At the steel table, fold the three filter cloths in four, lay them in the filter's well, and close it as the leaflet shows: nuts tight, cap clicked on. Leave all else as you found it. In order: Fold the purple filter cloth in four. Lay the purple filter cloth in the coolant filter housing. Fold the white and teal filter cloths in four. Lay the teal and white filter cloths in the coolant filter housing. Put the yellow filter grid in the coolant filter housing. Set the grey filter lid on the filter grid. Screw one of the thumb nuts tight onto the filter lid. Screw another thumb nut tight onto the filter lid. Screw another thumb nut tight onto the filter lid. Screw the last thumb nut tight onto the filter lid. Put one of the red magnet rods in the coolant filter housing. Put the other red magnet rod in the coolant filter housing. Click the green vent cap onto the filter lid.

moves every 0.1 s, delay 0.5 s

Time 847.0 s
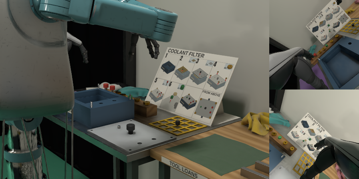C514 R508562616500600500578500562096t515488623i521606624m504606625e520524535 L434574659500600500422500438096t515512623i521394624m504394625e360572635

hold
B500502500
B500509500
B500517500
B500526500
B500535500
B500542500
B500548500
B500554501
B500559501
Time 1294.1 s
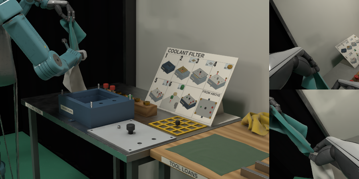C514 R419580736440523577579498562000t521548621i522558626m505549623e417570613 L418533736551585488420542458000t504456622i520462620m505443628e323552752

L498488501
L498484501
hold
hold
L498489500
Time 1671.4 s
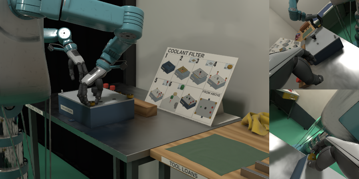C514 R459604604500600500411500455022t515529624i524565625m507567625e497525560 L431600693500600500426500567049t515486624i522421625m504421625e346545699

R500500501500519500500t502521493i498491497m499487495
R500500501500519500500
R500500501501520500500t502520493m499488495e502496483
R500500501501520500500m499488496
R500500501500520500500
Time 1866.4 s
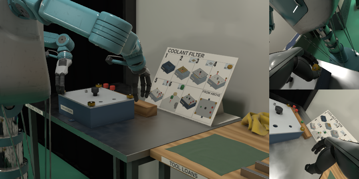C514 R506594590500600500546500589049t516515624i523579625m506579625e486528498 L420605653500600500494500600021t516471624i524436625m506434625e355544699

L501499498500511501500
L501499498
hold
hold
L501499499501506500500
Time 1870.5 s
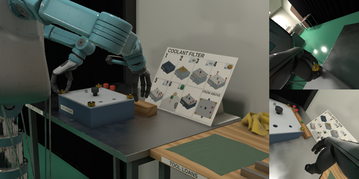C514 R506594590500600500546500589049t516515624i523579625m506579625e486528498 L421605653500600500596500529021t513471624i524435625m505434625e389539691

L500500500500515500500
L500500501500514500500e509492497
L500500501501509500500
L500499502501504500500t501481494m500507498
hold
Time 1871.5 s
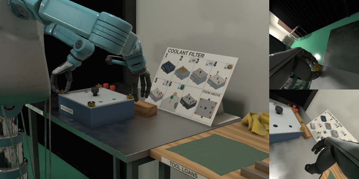C514 R506594589500600500546500589049t516515624i523579625m506579625e486528498 L421605652500600500600500498020t511470623i524434626m506437624e395533689

L501499503500515499500t502481494i498513496m500506498e510485498
L501499504500515500500
L501500504501513500500
L501500504501509500500
hold
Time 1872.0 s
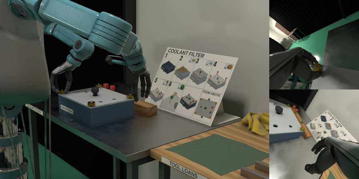C514 R506594589500600500546500589049t516515624i523579625m506579625e486528498 L421605652499600499599501489020t512470624i524433626m506437624e396533688

Lt499479493i499514495
L501500502
Lm500507497
L501500502500506499500t499478493
L501500502500512499500t500478492i498514496m500508497
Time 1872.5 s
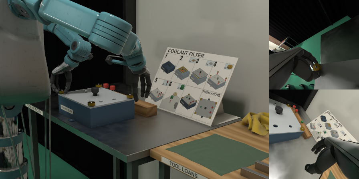C514 R506594589500600500546500589049t516515624i523579625m506579625e486528498 L421605652499600500595500468021t515471624i523433626m506437625e400529687

L501500502501514500500
L501500502501514500500
L501500502500514500500
L502500503500514499500
L502500503501509499500t502480493m501505498
hold
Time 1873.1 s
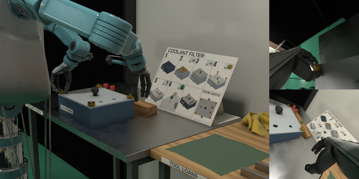C514 R506594589500600500546500589049t516515624i523579625m506579625e486528498 L421605652500600499591500459021t515471624i524434625m505436625e400529686

hold
Lt500485496i498511497m501503499
Lt500495499i499504499m500501500
Lt500501500i500499500m500499500
Lt500501500m500499500
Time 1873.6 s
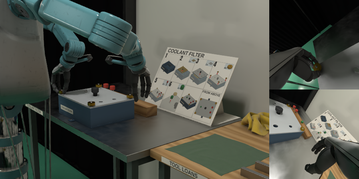C514 R506594589500600500546500589049t516515624i523579625m506579625e486528498 L420605651499600500580500440019t514470623i524433625m505438624e402528685

Lt500501500i501498500m500498500
Lt500502500i500498500m500498500
Lt500505500i500494500m500494500
Lt501513500i500490500m501487499
Lt501511500i500492500m501485499
Li500496500m501491500
Lm501498501
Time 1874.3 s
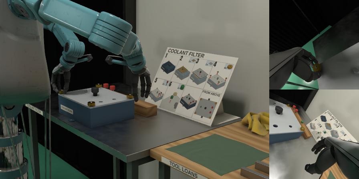C514 R506594590500600500546500589049t516515624i523579625m506579625e486528498 L420605652500600500579500439024t514473624i524431626m505435625e402528685

hold
hold
L499499500
L498499500500498500500
L498499500500487500500
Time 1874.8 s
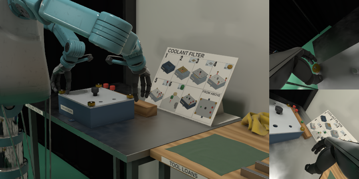C514 R506594590500600500546500589049t516515624i523579625m506579625e486528498 L421605652500600500579500439049t515485624i524422626m506421625e402527685

L499500500500476500500e494502505
L500500501500470500500
L500500500500469500500
L500500500500469500500
L500500500500469500500
L500500501499469500500
L500500500499469500500e485503510
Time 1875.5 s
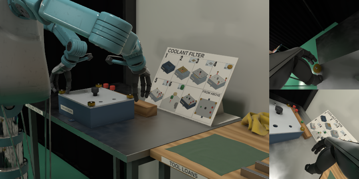C514 R506594590500600500546500589049t516515624i523579625m506579625e486528498 L420604652500600500589500454048t515485624i524422626m507421626e401528686

L500500500500469500500
L500500500500469500500
L500500500500469500500
L500500500500469500500e480501512
L500500500500469500500
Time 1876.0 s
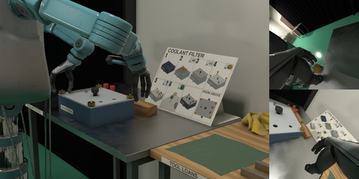C514 R506594590500600500546500589049t516515624i523579625m506579625e486528498 L420604652500600500600500505048t515485624i524422626m507421626e394531691

L500500500500469500500
L500500500499469500500
L500500500499469500500
L499500500500469500500e473498510
L500500501500469499500
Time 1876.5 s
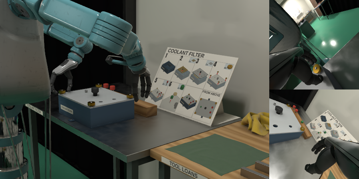C514 R506594590500600500546500589049t516515624i523579625m506579625e486528498 L420604652500600500581500559048t515485624i524422626m507421626e384533696

L500500501500469500500
L500500500500469500500
L500500500500469500500
L500500500500469500500
L499500500500469500500e476495504
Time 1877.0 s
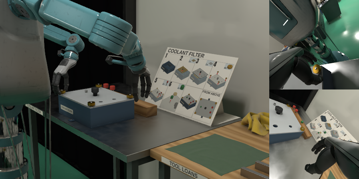C514 R506594590500600500546500589049t516515624i523579625m506579625e486528498 L420604652499600500535500594048t515485624i524422626m507421626e371533702

L499500500500469499500
L500500500500469499500
L500500499499469500500
L500500499499469500500
L500500500500471500500
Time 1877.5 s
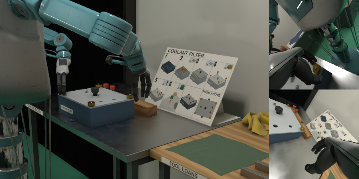C514 R506594590500600500546500589049t516515624i523579625m506579625e486528498 L420604652499600500472499596048t515485624i524422626m507421626e356532704

L500500500500481500500
hold
hold
hold
L499501500t500499501i500501500m500501500
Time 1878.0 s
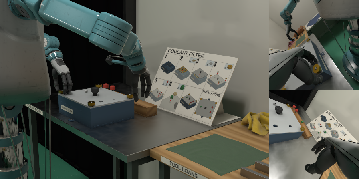C514 R506594590500600500546500589049t516515624i523579625m506579625e486528498 L420604652500600500425500566048t515485624i524422626m507421626e345533704

L499502500t500497501i500503500m500503500
Lt500491500i500509500m500509500
L500501500t500488500i500513500m500513500
Lt500488500i499513500m500513500
Lt500491500i499506500m500506500
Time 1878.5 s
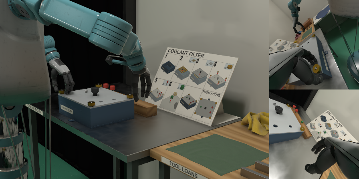C514 R506594590500600500546500589049t516515624i523579625m506579625e486528498 L420604652500600500415500552048t515485624i524422626m507421626e343535703

Lt500496500i500504500m500500499
Lt501490497i499507498m499507497
Lt502480493i498512496m499512495
Lt502483494i498511496m499512496
Lt501485495i499509497m500510497
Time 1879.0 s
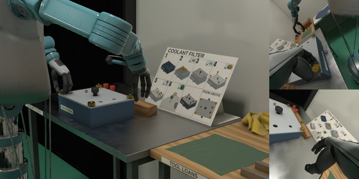C514 R506594590500600500546500589049t516515624i523579625m506579625e486528498 L420605652500600500415500552024t515473625i524435626m507434626e342535703

Lt501483495i499509497
Lt501481494i498510497m500511496
Lt501480494m499512496
L500500501501501500500t501481494
L499500501501506500500
L498500502500511500500t500481494
L499500502500514500500
L499500501500514500500t499483495m501511496
L499500501500509500500t498483495
hold
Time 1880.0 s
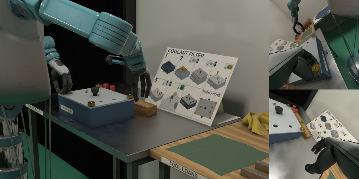C514 R506594590500600500546500589049t516515624i523579625m506579625e486528498 L420605652500600500415500553021t516472624i524437625m506435626e343535703

Lt497483495m500510496
hold
L498500500500501501500
L498500500500506501500t496484495i499510497
L497500501500512500500
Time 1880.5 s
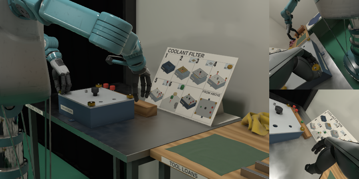C514 R507594590500600500546500589049t516515624i523579625m506579625e486528498 L420605652501600500428500569021t517472624i524436626m506435626e346532705

L497500501500514500500
L497500500500514501500e510494502
L497500500500509501500i498512496
hold
hold
hold
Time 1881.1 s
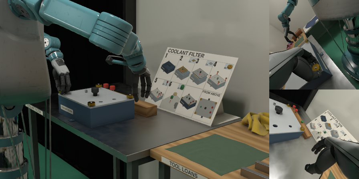C514 R507594590500600500546500589049t516515624i523579625m506579625e486528498 L420605653501600500436501576021t516471624i525435626m506435626e347531705

L497500500500507501500t496483495i498513496
L497500500500513501500
L497501500500515501500
L497501500500515501500
L496500500500510500500
hold
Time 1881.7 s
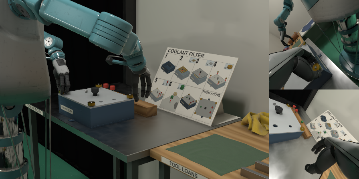C514 R507594590500600500546500589049t516515624i523579625m506579625e486528498 L420605653501600500443500582021t516471624i525435626m506435626e350530705

L495500500500502501500
Lt500485496i497514496
hold
Lt501486496m501508497
L495499500t501487496
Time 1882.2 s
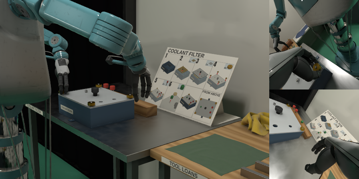C514 R507594590500600500546500589049t516515624i523579625m506579625e486528498 L421605653501600500460500592021t515471624i525434626m506436625e354530705

L495498500
L495498500t501488497i498514496m500508497
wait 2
Lt500494498i499507498m501504498
Lt500500499i500501500m501500500
Lt500501500i500499500m500499500
Lt500502500i500499500m500499500
L497499500t500502500i500498499m500500499
Lt500503500i500497500m500499499
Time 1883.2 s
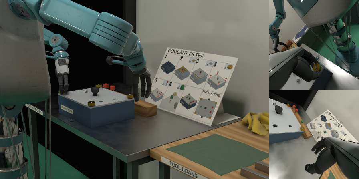C514 R507594590500600500546500589049t516515624i523579625m506579625e486528498 L421604653501600500462500592021t513471624i524433626m506436626e354530705

Lt501508500i500493499m500493498
Lt502511500i500490499m501488498
Lt502509501i500493500m501488499
Lm500495500
hold
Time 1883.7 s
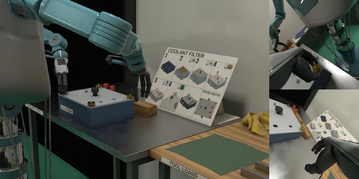C514 R506594590500600500546500589049t516515624i523579625m506579625e486527498 L420604653501600500462500593027t513473624i524431626m506431627e354530705

Lt501501500
L500499500500496500500
L502497499500488500500
L502497499500487500500m500501500
L501498499500493500500
hold
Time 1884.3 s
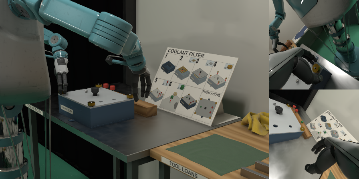C514 R506594590500600500546500589049t516515624i523579625m506579625e486528498 L420604653500600500463500593048t514484625i524421626m506420625e354530705

hold
L499503499i500501499
L497506498t500498500i500502499m500502500
L498505498t500496500i499503500m500501500
Lt500498500i500501500m500502500
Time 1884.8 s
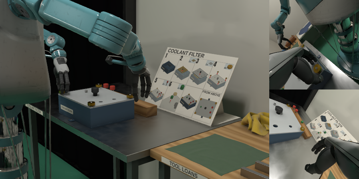C514 R506594590500600500546500589049t516515624i523579625m506579625e486528498 L420603653500600500450500587048t515485624i524421626m506421625e352529706

Lt500496500i500502500
Lt500498500i500503500m500502500
Lt500493500i500508500m501507500
Lt500489500i500512500m501511500
Lt500489500i500511500m500511500
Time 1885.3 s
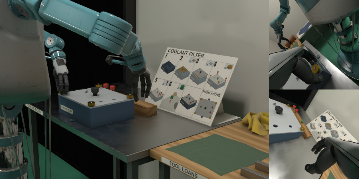C514 R506594590500600500546500589049t516515624i523579625m506579625e486528498 L420604652500600500450500587046t515484624i524423625m506422625e351530705

Lt500496500i500505500m500505500
Li499500500m499500500
Lt501488496i499505498m500505497
Lt502476492i498510497m499511496
Lt503471489i498513495m499514494
